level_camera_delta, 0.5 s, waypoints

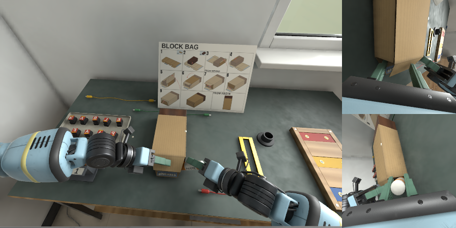R 76 508 222, -61 52 60, 61 79 -6, 27. L -36 512 223, 71 69 13, 70 -67 -24, 56. Base. Head 0 49. Camera 563, 0 75 66, 100 0 0

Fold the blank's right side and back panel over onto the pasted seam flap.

R500500500500500500474 L500507500500500500500
